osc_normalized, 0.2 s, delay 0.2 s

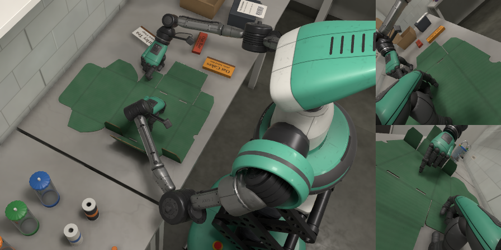R 580 -180 -1, 1 12 -99, 9 99 12, 25, tips 16 19 107, 16 74 108, 6 44 74, -10 40 66, -22 39 60. L 469 4 17, 2 -1 -100, -1 100 -1, 51, tips 16 -1 124, 15 -90 126, 6 -43 74, -10 -40 66, -22 -39 60. Base. Camera 70 706 1321, 19 -48 -85, -89 -46 6

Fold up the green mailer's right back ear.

[0.013, 0.000, -0.011, 0.000, 0.000, 0.000, 0.49, 0.000, 0.000, 0.000, 0.000, 0.000, 0.000, 0.000, 0.000, 0.000, 0.000, 0.000, 0.000, 0.000, 0.000, 0.000, 0.000, 0.000, 0.000, 0.000, 0.000, 0.000, -0.11, 0.000, 0.000, 0.000, -0.001, -0.008, -0.004, 0.000, 0.000, 0.000, 0.000, 0.000, 0.000, 0.000, 0.000, 0.000, 0.000, 0.000, 0.000]
